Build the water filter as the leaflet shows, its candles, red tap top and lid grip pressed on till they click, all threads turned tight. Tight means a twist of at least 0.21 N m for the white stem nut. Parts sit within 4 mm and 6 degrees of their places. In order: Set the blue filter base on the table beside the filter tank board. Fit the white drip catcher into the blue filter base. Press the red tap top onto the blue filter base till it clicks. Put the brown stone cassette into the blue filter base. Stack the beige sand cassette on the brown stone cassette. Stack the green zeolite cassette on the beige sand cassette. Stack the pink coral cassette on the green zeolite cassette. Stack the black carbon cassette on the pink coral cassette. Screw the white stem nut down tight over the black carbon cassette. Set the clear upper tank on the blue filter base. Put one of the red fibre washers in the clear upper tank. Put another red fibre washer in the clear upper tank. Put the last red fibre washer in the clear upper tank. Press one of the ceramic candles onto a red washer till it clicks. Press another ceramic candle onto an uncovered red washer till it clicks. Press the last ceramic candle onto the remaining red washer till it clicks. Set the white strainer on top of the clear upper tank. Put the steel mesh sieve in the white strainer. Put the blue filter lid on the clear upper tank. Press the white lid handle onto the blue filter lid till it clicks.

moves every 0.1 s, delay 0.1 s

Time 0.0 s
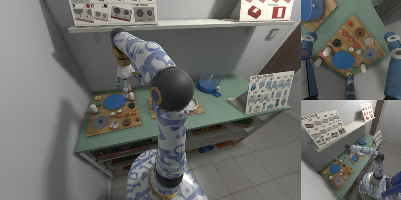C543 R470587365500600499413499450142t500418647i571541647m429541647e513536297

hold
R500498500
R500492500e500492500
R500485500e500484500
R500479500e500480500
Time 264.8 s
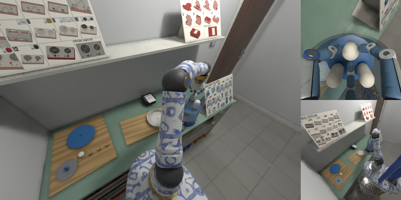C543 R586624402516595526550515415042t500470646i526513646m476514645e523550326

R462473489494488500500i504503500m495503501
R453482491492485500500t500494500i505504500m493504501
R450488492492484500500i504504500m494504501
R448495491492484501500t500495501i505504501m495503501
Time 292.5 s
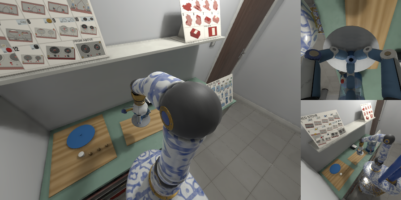C543 R491629349499600500509500600016t500484632i514508632m486508632e518533279

R546482523
R547481523
R547481523
R547482523
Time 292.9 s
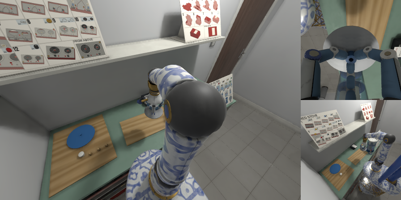C543 R509622357499600500509500600016t500484632i514508632m486508632e519533280

R547482523
R546482523
R546482523
R546484522
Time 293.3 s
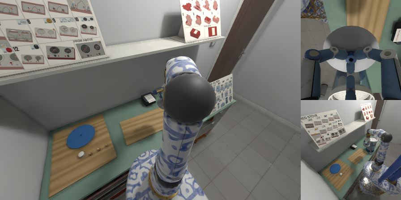C543 R532613369499600500509500600016t500484632i514508632m486508632e518534290

R547485522
R547488523
R548493524500500498500
R548497523
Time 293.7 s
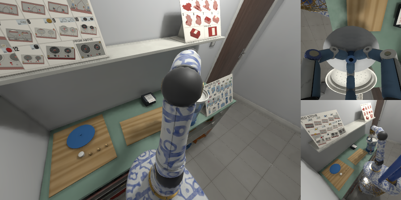C543 R553608379499600499509501600016t500484632i514508632m486508632e521538305

R547499523
R548501523
R546504523
R537505518
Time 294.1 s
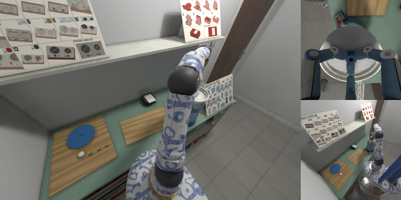C543 R572608388500600499509501600016t500484632i514508632m486508632e526544318

R525505512
R512503506
R504501503
hold
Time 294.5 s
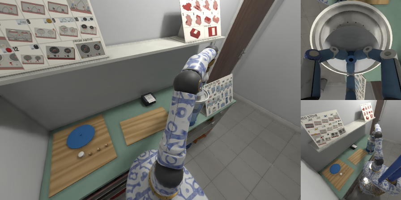C543 R581610392500600500509500600016t500484632i514508632m486508632e534551326

hold
R500510499
R500519499
R499518500
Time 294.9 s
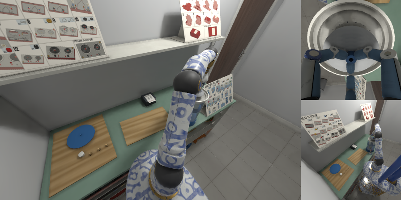C543 R581613392500600500509500600016t500484632i514508632m486508632e534551326

R499514500
R500512499
R500510500
R500506500
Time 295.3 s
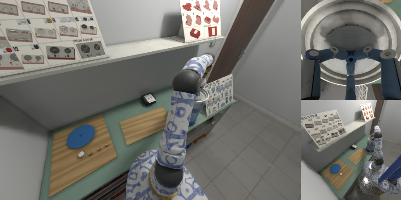C543 R581620392500600500509500600016t500484632i514508632m486508632e533552327

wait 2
R500501500t500502499i496497498m504498498
R500502500t500500499i499500500m501500500
Rt500499500i501500500m499500500
Rt500498500i501501500m498501500
Rt500498500i502501500m498501500
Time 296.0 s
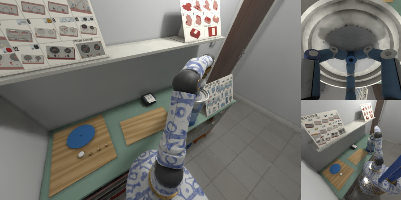C543 R581621392500600500509500600018t500483631i515508632m485508632e533552327

Rt500497500i502501500m498502500
Rt500497500i503502500m497502500
Rt500497500
R500491500t500498500
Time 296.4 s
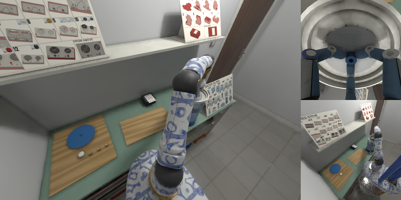C543 R581621392500600500509500600025t500479632i518510632m482510632e533552327

R500477500t500498501m499501501
R489473497t500499501
R469481494i501501501
R454488491t500501500i499500500m501500500
